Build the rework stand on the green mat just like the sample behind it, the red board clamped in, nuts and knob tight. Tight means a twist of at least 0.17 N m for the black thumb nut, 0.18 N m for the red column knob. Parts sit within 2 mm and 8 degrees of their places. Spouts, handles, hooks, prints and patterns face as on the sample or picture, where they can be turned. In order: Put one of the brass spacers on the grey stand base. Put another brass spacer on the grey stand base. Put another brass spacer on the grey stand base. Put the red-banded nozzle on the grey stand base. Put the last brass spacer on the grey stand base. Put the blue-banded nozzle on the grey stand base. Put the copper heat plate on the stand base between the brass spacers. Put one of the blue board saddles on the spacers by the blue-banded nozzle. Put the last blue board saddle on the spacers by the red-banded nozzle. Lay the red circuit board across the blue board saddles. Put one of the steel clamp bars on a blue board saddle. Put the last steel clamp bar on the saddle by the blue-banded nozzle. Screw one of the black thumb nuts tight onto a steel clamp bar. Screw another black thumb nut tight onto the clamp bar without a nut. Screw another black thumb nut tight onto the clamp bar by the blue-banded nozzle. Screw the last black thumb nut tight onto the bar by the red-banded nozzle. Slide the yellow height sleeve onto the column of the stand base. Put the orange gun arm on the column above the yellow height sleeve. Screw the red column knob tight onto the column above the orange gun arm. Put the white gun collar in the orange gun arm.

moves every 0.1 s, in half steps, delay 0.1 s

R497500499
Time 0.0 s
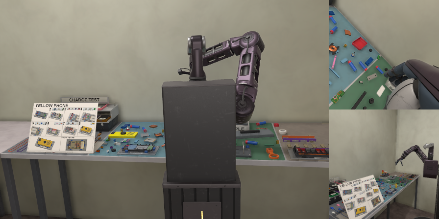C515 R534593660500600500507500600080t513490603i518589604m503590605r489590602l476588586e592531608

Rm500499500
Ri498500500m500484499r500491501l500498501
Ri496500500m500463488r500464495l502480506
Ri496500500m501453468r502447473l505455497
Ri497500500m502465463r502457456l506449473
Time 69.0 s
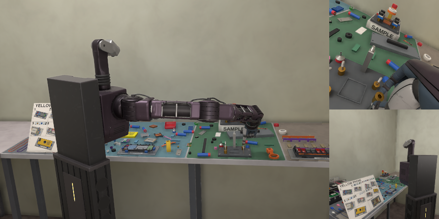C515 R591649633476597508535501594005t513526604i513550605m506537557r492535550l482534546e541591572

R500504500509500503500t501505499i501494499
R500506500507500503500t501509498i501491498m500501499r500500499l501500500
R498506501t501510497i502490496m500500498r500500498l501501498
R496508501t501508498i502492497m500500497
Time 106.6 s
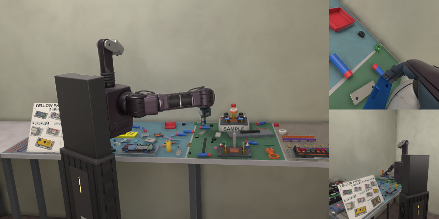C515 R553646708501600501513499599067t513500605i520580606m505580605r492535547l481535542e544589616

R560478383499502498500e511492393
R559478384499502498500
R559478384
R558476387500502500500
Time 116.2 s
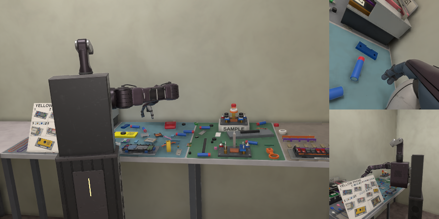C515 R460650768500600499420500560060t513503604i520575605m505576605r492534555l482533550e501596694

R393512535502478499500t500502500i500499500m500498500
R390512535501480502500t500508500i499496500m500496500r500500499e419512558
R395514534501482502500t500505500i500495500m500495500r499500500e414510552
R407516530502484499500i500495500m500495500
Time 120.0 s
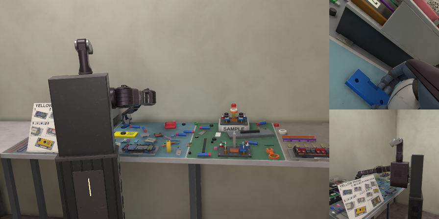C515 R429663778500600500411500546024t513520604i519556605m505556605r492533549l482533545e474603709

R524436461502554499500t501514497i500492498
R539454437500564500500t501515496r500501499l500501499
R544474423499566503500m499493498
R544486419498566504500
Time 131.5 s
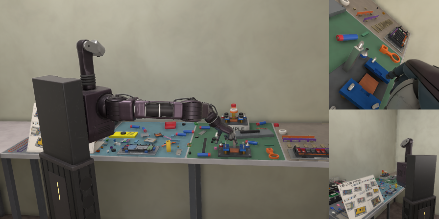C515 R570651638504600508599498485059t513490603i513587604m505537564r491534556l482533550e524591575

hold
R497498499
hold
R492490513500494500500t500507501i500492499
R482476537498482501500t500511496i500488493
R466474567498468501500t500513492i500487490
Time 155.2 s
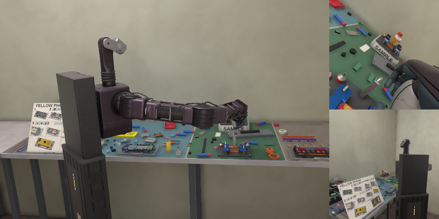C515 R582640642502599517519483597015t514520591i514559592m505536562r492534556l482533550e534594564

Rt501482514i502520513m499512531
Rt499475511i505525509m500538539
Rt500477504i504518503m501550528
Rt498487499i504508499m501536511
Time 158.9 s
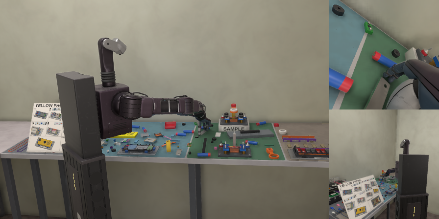C515 R549665723500600501550499586080t513492604i520587605m505587605r492534556l482533550e520603640

hold
Rt500502501i500498501m500498500
Rt500508501i500492501m500494500
R496504498i500493501
R495504496m500494501
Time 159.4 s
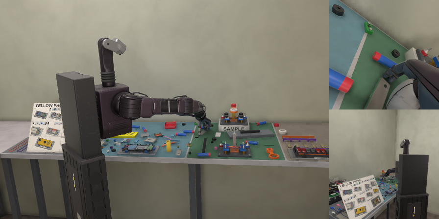C515 R549666723500600501550499586076t513496605i520582606m505586605r492534556l482533550e520603640

Rt500505500i500497500m500493501
Ri500501500
Rt500501500m500494501
hold
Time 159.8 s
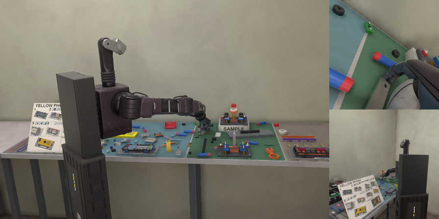C515 R549666723501600501550499587073t513498604i520582605m505585605r492534556l482533550e520603640

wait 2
R499500498t500493500i499504500m500503501
R499498498t500492499
R497496499t500494499i500504499m500504500
Rt500499500
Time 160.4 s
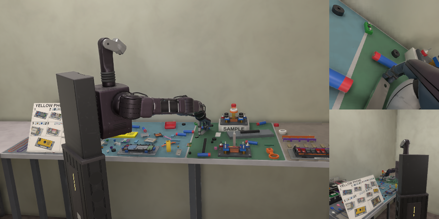C515 R549665723500600501550499587080t513491604i520587605m505586606r492534556l482533550e520603640

R497494499
R497490499m500499500
R497486499
R497484499i500503499
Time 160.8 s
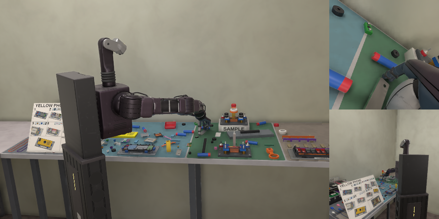C515 R549664723500600500550500587080t513491604i520584606m505588605r492534556l482533550e521602640

R499488498
hold
hold
hold
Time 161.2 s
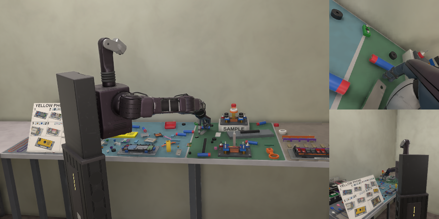C515 R549662723500600500550500587080t513491604i520585606m505588605r492534556l482533550e521601639

R498504501
R499510503
R498512501500498500500
R498508501
R498508501
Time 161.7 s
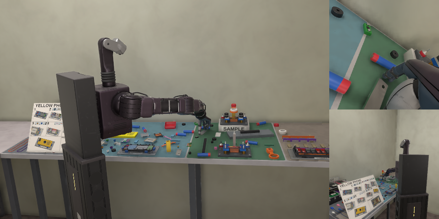C515 R549664723500600500549500587080t513491604i520585606m505588605r492534556l482533550e520603640

R497512499
hold
R497506499
hold
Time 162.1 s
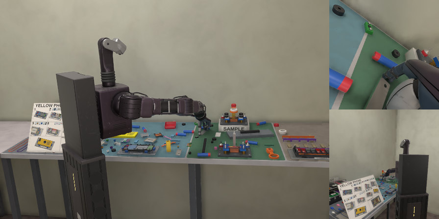C515 R549665723500600501549499587080t513491604i520585606m505588605r492534556l482533550e520604640

hold
Rt500507501i500497500m500494501
R496504498i500492500
Rt500506500m500494500
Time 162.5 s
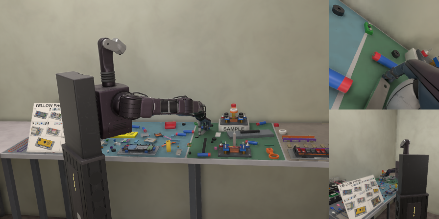C515 R549665723500600501549499587075t513496605i520582607m505587605r492534556l482533550e520604640

Rt500504500i500498499
Rt500499500i500506499
Rm500493501
Rt500499500
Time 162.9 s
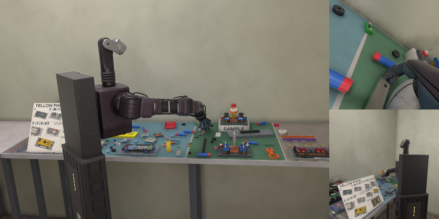C515 R549666723500600501549499587076t513496604i520585605m505585604r492534556l482533550e520604640

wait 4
Rt500504501i500497501m500497501
Rt500511502i500494502m500494501r500500498l501500499
Rt500517502i500491502m500491501l501500498
Rt500518500i500492501m500489500r500500497
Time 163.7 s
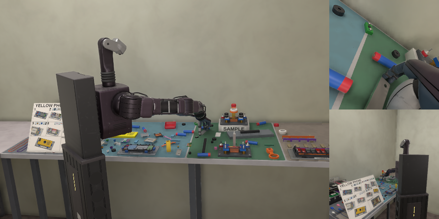C515 R549665723500600501549499587071t513499605i520583606m505584605r492534555l482533549e520604640

Rt501516500m500491500l501500498
Rr500500498l500500498
Rt501516500i499492501r500500498
Rm500491500r500500498l500500498
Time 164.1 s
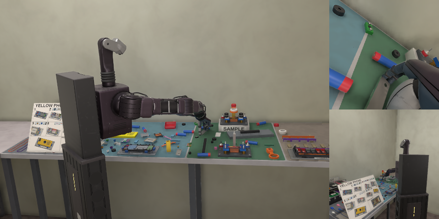C515 R549665723500600501549499587068t513501605i520581606m505582605r492534552l482533546e520604640

hold
Rr499500498l500501498
hold
Rt501517500r500500498
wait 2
R496472498
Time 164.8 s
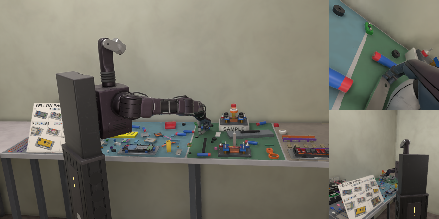C515 R549665723500600501549499587068t513501605i520581606m505582605r492534549l482534544e520604640

R498438494497496499500r500501499l500501499e522454482
R509408477499494498500i500489501e538436464
R519404453501492497500e550434441
R534426423501490497500
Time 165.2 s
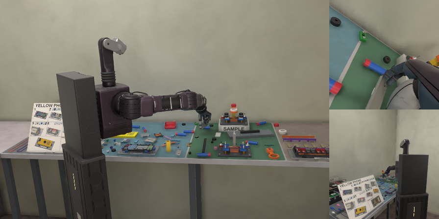C515 R551650718501600500546499589066t513502605i520582606m505578605r492534548l482534543e527592633

R547452399499490498500t501516500i499489501m500495500r499501499l500501500
R553470386499490498500
R553478383498490497500
R553480383498488497500
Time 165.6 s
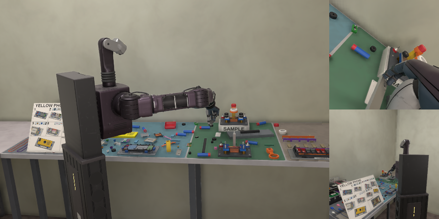C515 R562642696504600500539499592066t513502605i520582606m505578605r491535547l482535543e537588610

R553480383498488497500
R554480385499490498500
R553480386499490498500
R551480387499490498500
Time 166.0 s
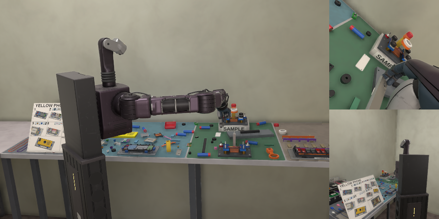C515 R574638672506600500532499595066t513502605i520582606m505578605r491535547l482535543e539588589

R553480386498490497500
R553484386499490496500
R549494388499490496500
R541526408498490497500e492502460
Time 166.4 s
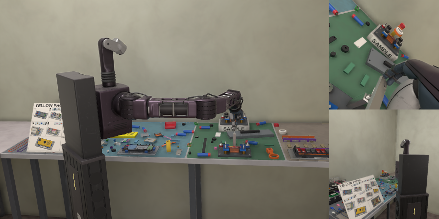C515 R586635648508600500525498597066t513502605i520582606m505578605r491535547l482535543e537590573

R529558436499490498500
R516566467499492498500t502516500r500501500
R504562488499496498500
R497536499
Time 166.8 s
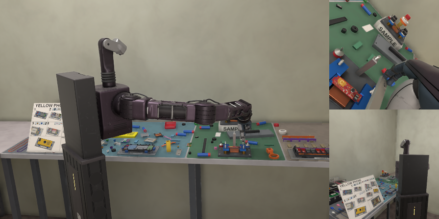C515 R591648639509600500519498598066t513502605i520582606m505578605r491536547l482535543e537594571

hold
hold
hold
R497466499499506498500
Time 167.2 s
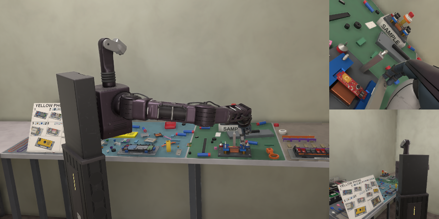C515 R591650639509600500519498598066t513502605i520582606m505578605r491536547l482535543e537595571

R495432506499516496500
R483416529497528492500
R468422556496536491500
R453450586496542491500
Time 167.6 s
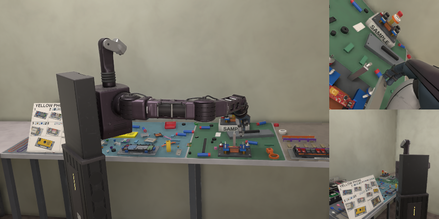C515 R588635644514599496537499593066t513502605i520582606m505578605r491536547l482535543e537586570

R443480605499544491500e515466567
R442496613497546492500
R441504611496546491500
R448528597494544492500
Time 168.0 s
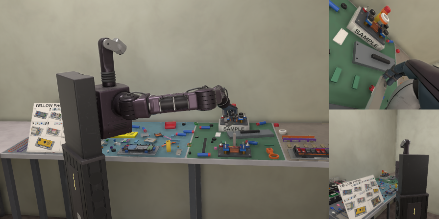C515 R576633666517598487564498576066t513502605i520582606m505578605r491536547l482535543e539581588

R457552578494542492500
R474564547495534493500
R488560521498526494500e494530551
R495536503e496514522
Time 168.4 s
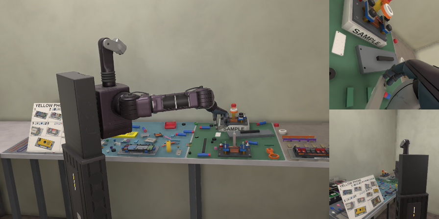C515 R570645677518596480581497558066t513502605i520582606m505578605r491536547l482535543e538587606

R497510499500504500500
hold
hold
B501499500
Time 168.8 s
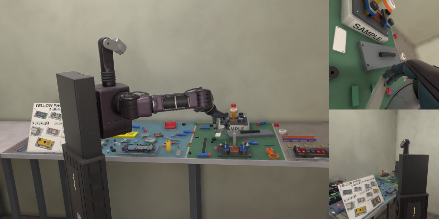C515 R570647677518596479583497556066t513502605i520582606m505578605r491536547l482535543e538587607

B505495500
B512488500
B521480500
B529472500
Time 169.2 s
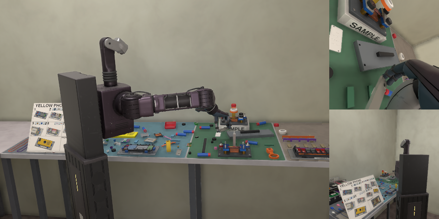C515 R576646676518596479582497557066t513502605i520582606m505578605r491536547l482535543e544587606

B536465500
B542459500
B545456501
Rt500516500i499488501 B547454501
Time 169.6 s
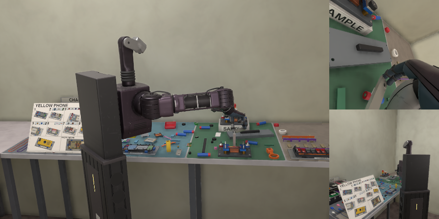C515 R600647672518596479582497557066t513502605i520582606m505578605r491536547l482535543e568587602

B547454500
B544457500
B541461500
B536465500
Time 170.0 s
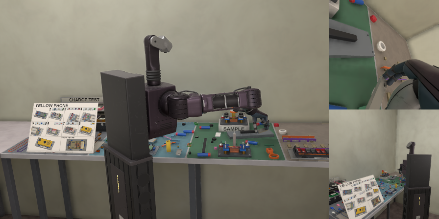C515 R627647668517596479582497557066t513502605i520582605m505578605r491536547l482535543e594587598

B529471500
B521479500
B513488500
hold
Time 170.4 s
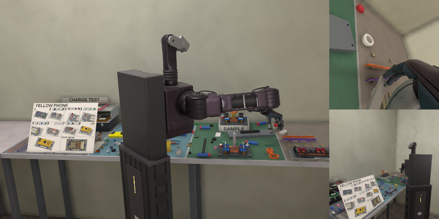C515 R641647666517596479582497557066t513502605i520582605m505578605r491536547l482535543e608587596

hold
hold
hold
hold
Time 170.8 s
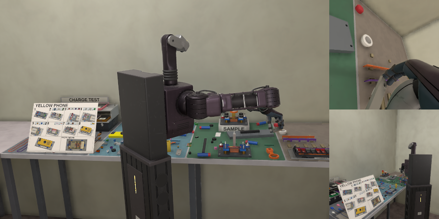C515 R640647666518596479582497557066t513502605i520582605m505578605r491536547l482535543e608587596

hold
hold
hold
R486514522499512498500
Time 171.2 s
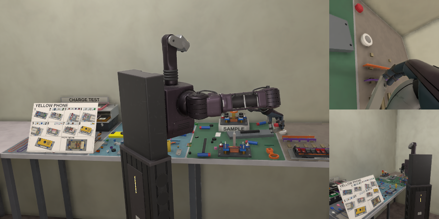C515 R640647666517596479582497557066t513502605i520582605m505578605r491536547l482535543e608587596

R474532543495524496500e480502580
R466544560492530496500e463498608
R466546563494530495500e454520609
R475550544497524495500e460538579
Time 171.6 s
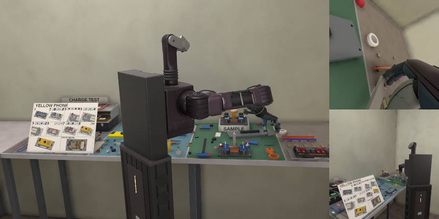C515 R634656677515595472592497540066t513502605i520582605m505578605r491536547l482535543e601590615

R486546519498514497500e473536545
R495526503499506498500
hold
hold
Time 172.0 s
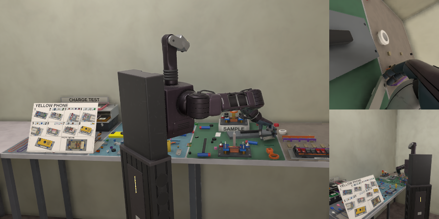C515 R633662679514594470594496533066t513502605i520582605m505578605r491536547l482535543e597594621

hold
R498504501
R498510501
R498510501
R497506499
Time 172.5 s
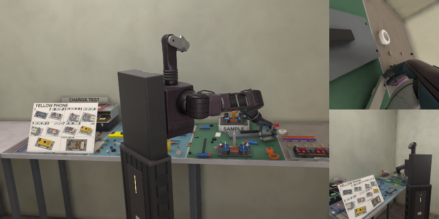C515 R633664679514594470594496533066t513502605i520582605m505578605r491536547l482535543e597596622

R497504499
hold
Rt502516500
hold
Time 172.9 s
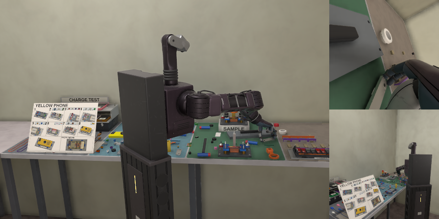C515 R633665679514594470594496533066t513502605i520582605m505578605r491536547l482535543e597596622

hold
Rt500508500i499494501m500498500
Rt499500500i500500501m500501500
Rt499498500i500502500m500503500
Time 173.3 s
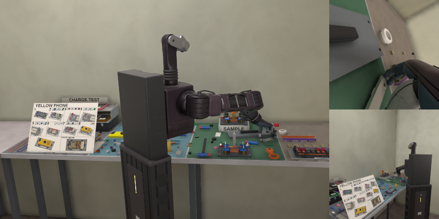C515 R633665679514594470594496533066t513501605i520582605m505578605r491536547l482535543e597596622

Rt500496500i500504500m500505500
Rt500493500i500506499m500509500r500500501l500500501
Rt500493499i500504499m500507500r500500503l500498504
Ri500501500r500499504l500499503
